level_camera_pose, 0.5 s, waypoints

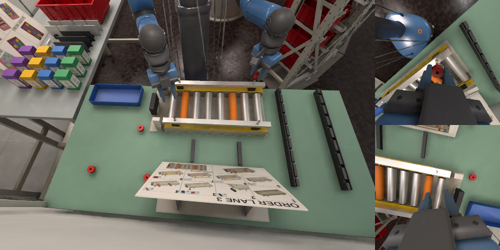R -106 543 389, 6 98 -20, -96 0 -29, 33. L 258 570 502, 0 100 -1, 58 -1 -82, 29. Base. Camera 730, -6 90 43, 100 6 0
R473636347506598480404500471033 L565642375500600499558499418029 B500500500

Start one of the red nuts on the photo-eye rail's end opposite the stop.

L565644376500600500558500419018
